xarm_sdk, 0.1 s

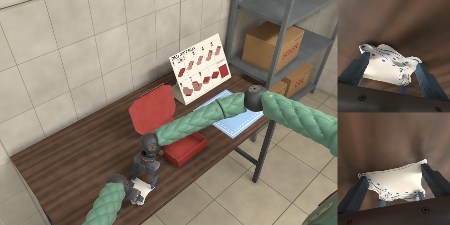R 808 152 16, -10 35 -93, -96 -27 0, 91. L 786 237 16, 14 -39 -91, 93 36 -1, 80. Base. Camera 128 654 1214, 53 -52 -68, -70 -71 0
right.set_servo_cartesian([807.8, 152.0, 16.2, -180.0, 21.0, -74.3])
right.set_gripper_position(705)
left.set_servo_cartesian([785.6, 236.8, 16.3, -179.6, 24.4, 111.2])
left.set_gripper_position(618)
base.move(0.0, 0.0, 0.0)

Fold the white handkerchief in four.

right.set_servo_cartesian([808.9, 146.0, 3.6, -180.2, 20.3, -74.4])
right.set_gripper_position(736)
left.set_servo_cartesian([781.7, 241.0, 2.7, -180.1, 23.1, 110.0])
left.set_gripper_position(641)
